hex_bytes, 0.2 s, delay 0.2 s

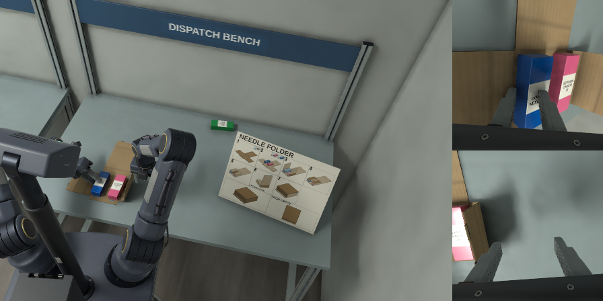R -204 1359 935, -2 100 1, 98 2 -19, 70. L -426 1431 979, 63 77 -12, 75 -64 -15, 30. Base. Camera 1462, 6 77 63, 100 -8 0

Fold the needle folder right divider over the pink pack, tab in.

7F963F76886B7FB8005C6800800800800800800BBB800800800
